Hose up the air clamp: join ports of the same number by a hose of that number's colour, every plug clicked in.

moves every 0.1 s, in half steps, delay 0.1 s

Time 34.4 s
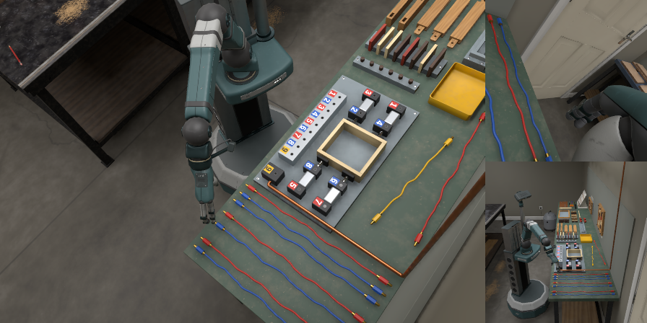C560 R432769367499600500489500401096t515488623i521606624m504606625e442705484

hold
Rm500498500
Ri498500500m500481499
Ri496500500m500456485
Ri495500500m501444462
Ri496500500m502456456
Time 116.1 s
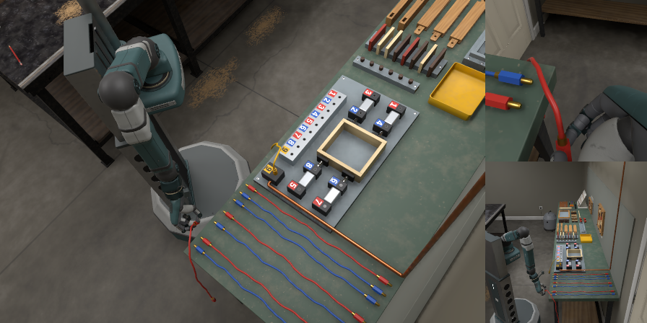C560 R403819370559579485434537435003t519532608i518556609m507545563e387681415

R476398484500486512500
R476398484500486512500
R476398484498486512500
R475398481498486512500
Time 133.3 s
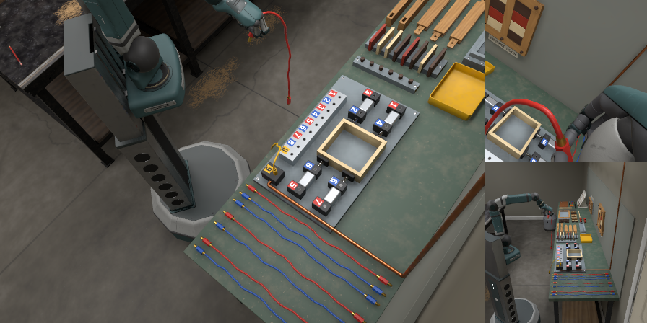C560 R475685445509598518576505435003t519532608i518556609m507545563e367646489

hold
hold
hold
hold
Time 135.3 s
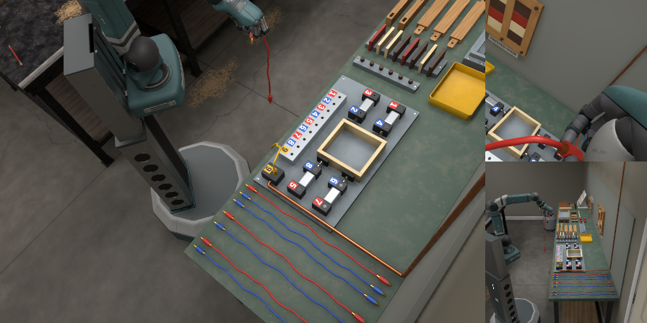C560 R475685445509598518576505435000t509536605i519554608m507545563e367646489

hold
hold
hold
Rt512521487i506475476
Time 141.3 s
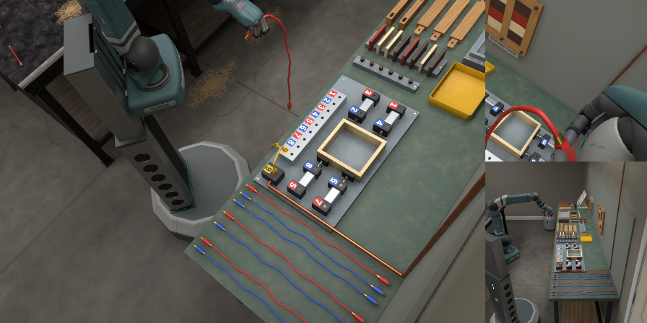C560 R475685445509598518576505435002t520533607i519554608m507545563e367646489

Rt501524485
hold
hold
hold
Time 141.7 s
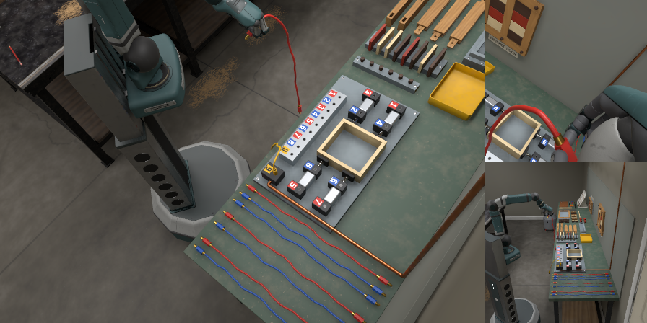C560 R475685445509598518576505435002t520533607i519554608m507545563e367646489

hold
hold
hold
hold
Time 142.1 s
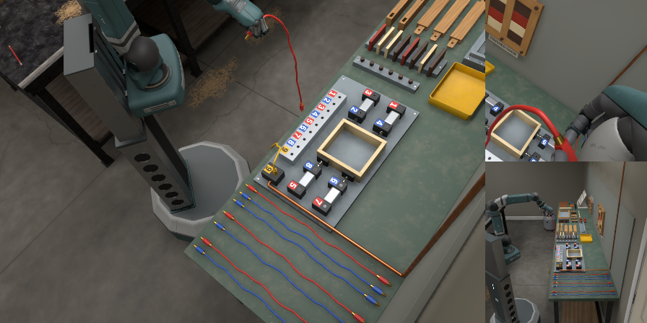C560 R475685445509598518576505435002t520533607i519554608m507545563e367646489

hold
hold
hold
hold
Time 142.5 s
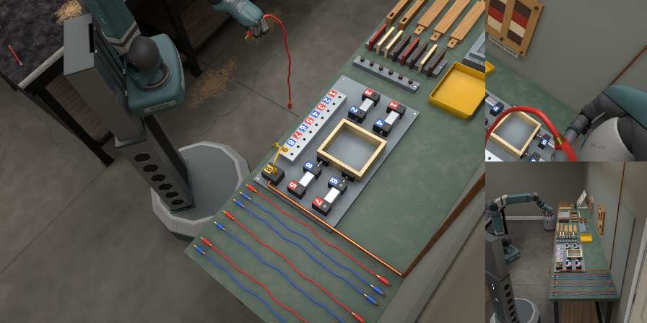C560 R475685445509598518576505435002t520533607i519554608m507545563e367646489

hold
hold
hold
hold
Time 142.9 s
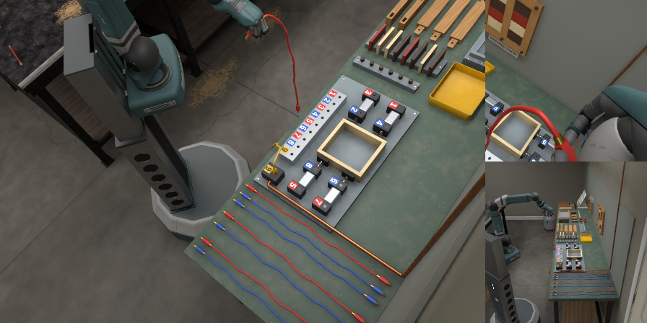C560 R475685445509598518576505435002t520533607i519554608m507545563e367646489

hold
Rt500524485
hold
hold
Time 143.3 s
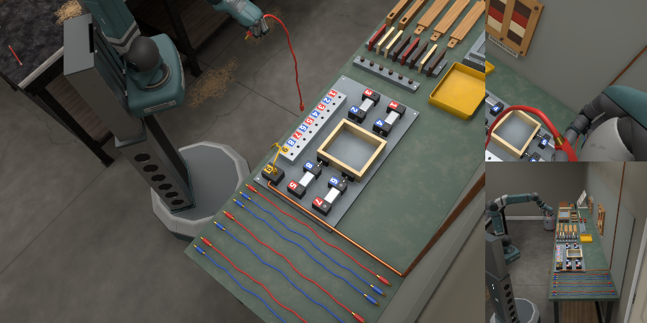C560 R475685445509598518576505435002t518533607i519554609m507545563e367646489

hold
hold
hold
hold
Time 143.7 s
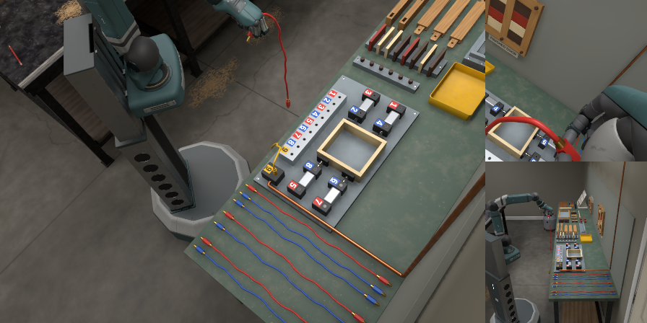C560 R475685445509598518576505435002t514533607i519554608m507545563e367646489

hold
hold
hold
hold
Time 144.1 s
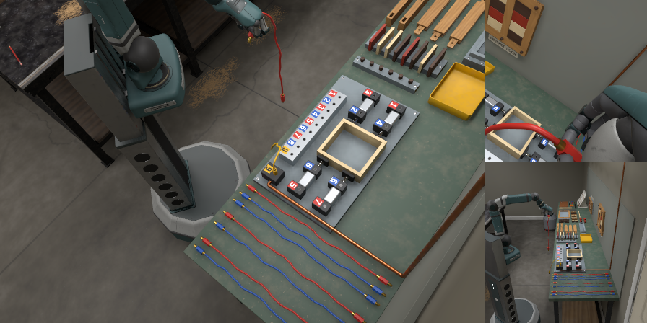C560 R475685445509598518576505435001t513534607i519554608m507545563e367646489

hold
Rt508523486
hold
hold
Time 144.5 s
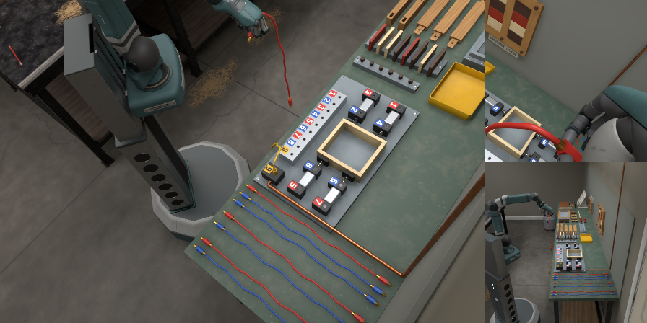C560 R475685445509598518576505435001t514534607i519554608m507545563e367646489

hold
hold
hold
hold
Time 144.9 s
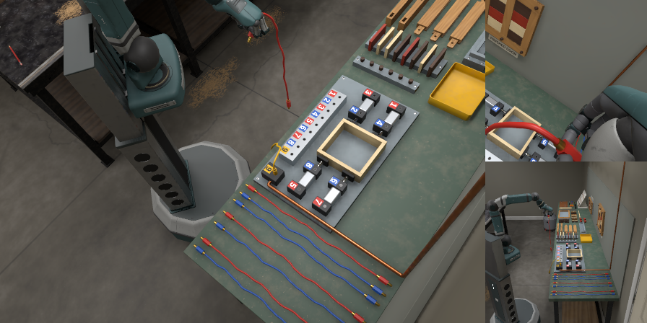C560 R475685445509598518576505435001t514534607i519554608m507545563e367646489

hold
hold
hold
Rt508524485
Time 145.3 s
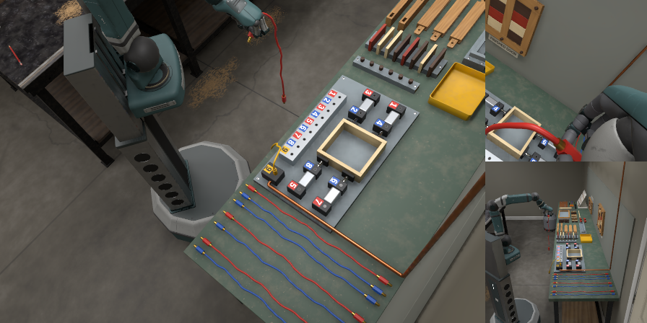C560 R475685445509598518576505435001t514534607i519554608m507545563e367646489

hold
hold
hold
hold
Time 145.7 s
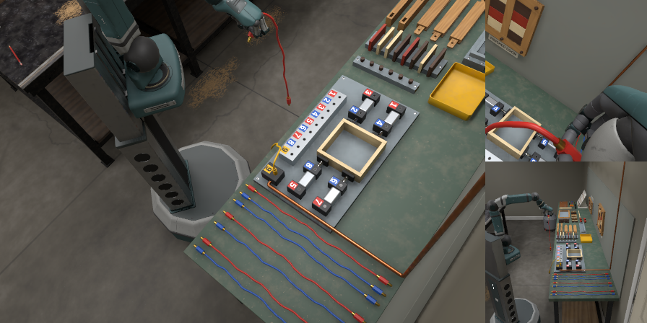C560 R475685445509598518576505435001t514534607i519554608m507545563e367646489

hold
hold
hold
hold
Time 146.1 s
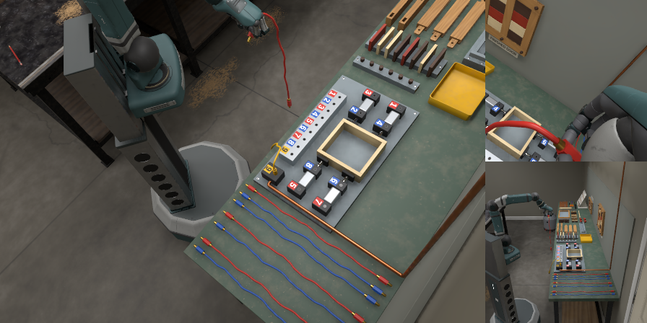C560 R475685445509598518576505435001t514534607i519554608m507545563e367646489

hold
Rt509524485i507475477
hold
hold
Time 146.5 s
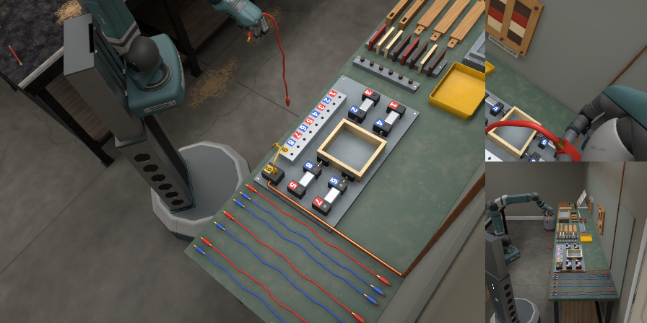C560 R475685445509598518576505435002t515533607i519554608m507545563e367646489

hold
hold
hold
hold
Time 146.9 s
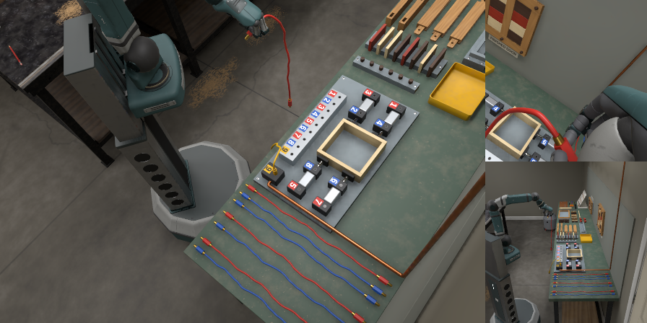C560 R475685445509598518576505435002t520533607i519554608m507545563e367646489

hold
hold
hold
hold
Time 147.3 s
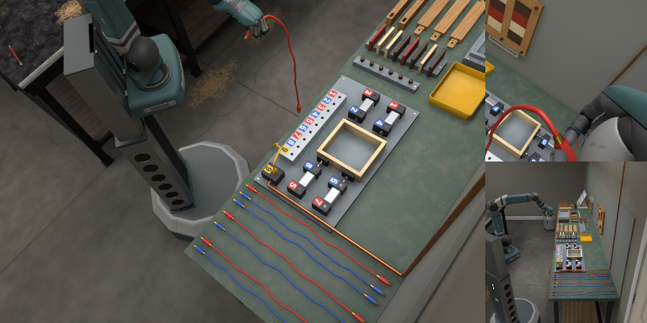C560 R475685445509598518576505435002t521533607i519554608m507545563e367646489

hold
hold
hold
Rt501525484i507475477
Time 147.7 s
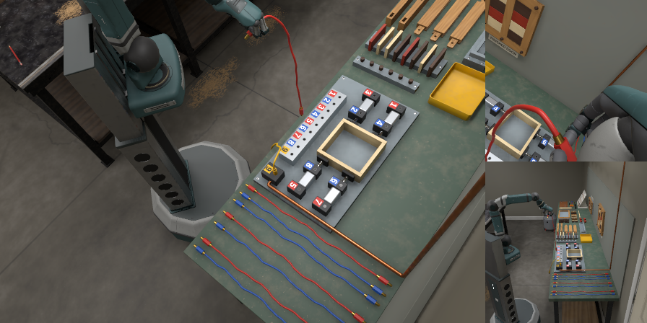C560 R475685445509598518576505435002t521533607i519554608m507545563e367646489

hold
hold
hold
hold
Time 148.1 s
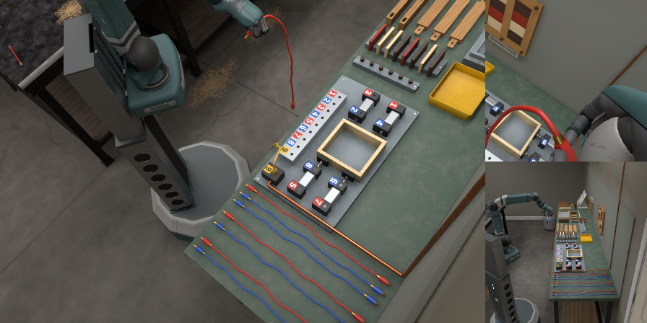C560 R475685445509598518576505435002t521533607i519554608m507545563e367646489

hold
hold
hold
hold
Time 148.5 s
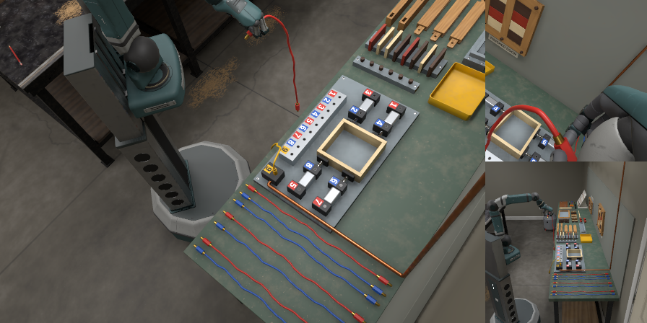C560 R475685445509598518576505435002t521533607i519554608m507545563e367646489

hold
hold
hold
Rt500525484
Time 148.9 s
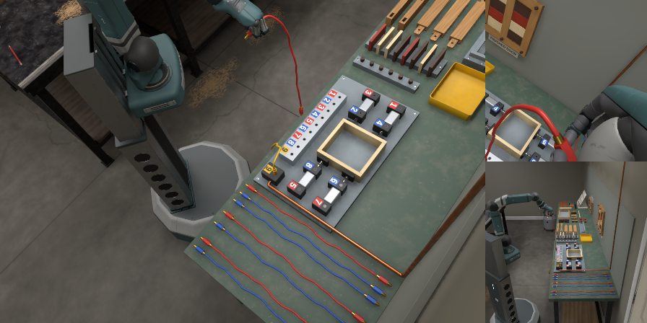C560 R475685445509598518576505435002t521533607i519554608m507545563e367646489

hold
hold
hold
hold
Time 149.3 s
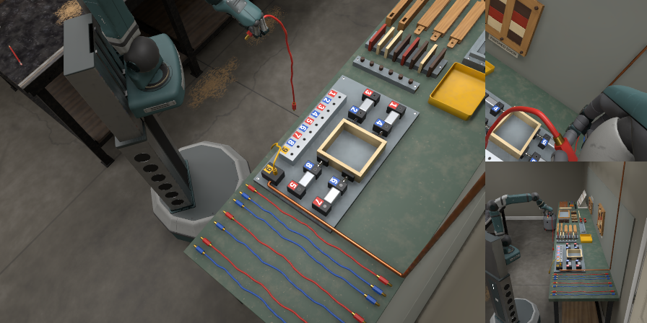C560 R475685445509598518576505435002t519533607i519554608m507545563e367646489

hold
hold
R493498483502508498500
R486494463503516496500
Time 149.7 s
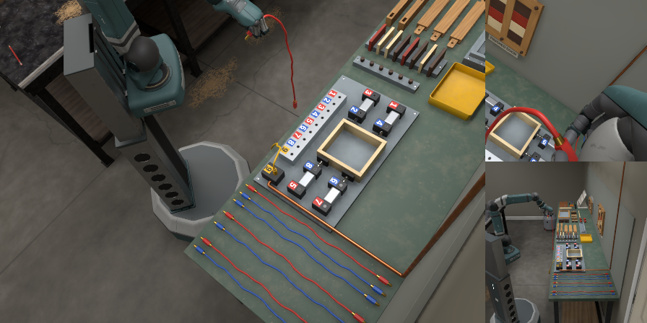C560 R475685443510598518574505433002t519533607i519554608m507545563e367646489

R480492444505524495500
R472490428505532493500
R470490418505534493500
R468490415505534493500
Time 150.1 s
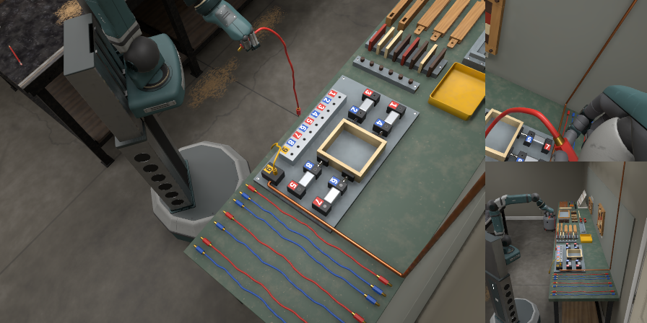C560 R470683429518596519558505419002t519533607i519554608m507545563e368646490

R467490413503534492500
R467490413503532492500
R468490415503532492500
R474492416504532491500
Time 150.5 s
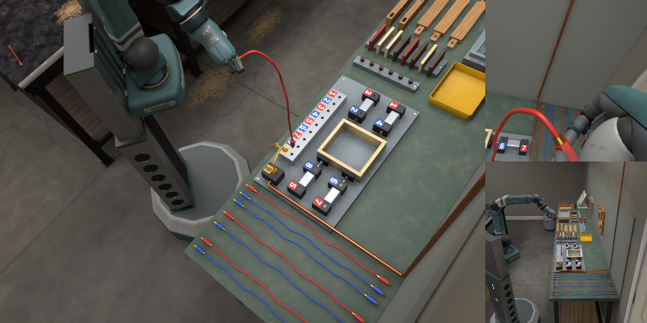C560 R464680411528594517537505407002t519533607i519554608m507545563e372645489

R478492415504530491500
R482494416504528491500
R488496417504526491500
R492498417502526488500
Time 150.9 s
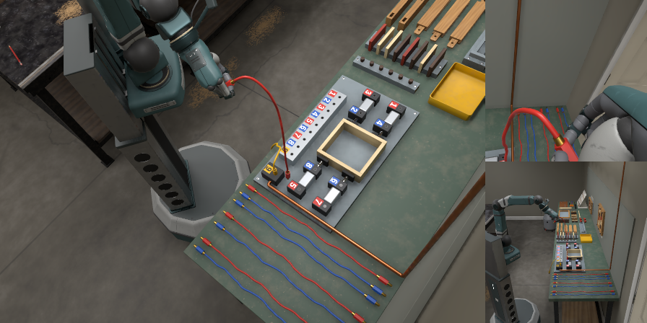C560 R462679396537592513519506402002t519533607i519554608m507545563e376645485

R498500420502524488500
R501500423502522488500
R507504424502522488500
R513504425502520486500
